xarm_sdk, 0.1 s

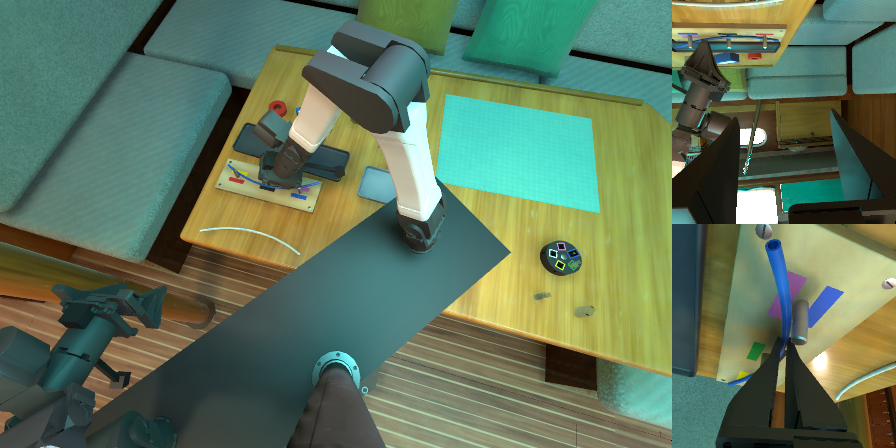R 387 -167 33, 33 35 -88, -79 61 -6, 5. L 284 194 191, 67 -62 -42, 66 75 -5, 75. Camera -1 -34 760, 29 -22 -93, -60 -80 0
right.set_servo_cartesian([387.1, -166.7, 33.4, -176.2, 28.6, -125.6])
right.set_gripper_position(61)
left.set_servo_cartesian([284.0, 194.2, 191.2, -173.7, 65.2, 144.2])
left.set_gripper_position(850)

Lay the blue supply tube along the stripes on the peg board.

right.set_servo_cartesian([387.6, -165.4, 30.6, -178.3, 34.0, -128.9])
right.set_gripper_position(29)
